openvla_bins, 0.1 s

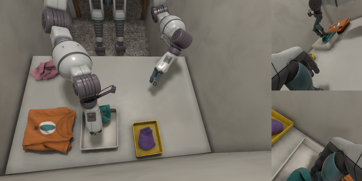R -186 163 714, -15 31 94, 6 95 -30, 0, tips 13 45 153, 30 59 153, 6 68 156. L 115 -74 854, -24 58 77, 44 -64 62, 44, tips 21 -26 153, 30 -90 154, 6 -90 154. Base. Camera 822, 13 -41 -90

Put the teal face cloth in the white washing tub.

128 132 129 128 128 128 0 128 128 128 128 128 128 128 128 128 128 128 128 128 128 128 94 128 128 128 128 128 128 128 128 128 128 128 128
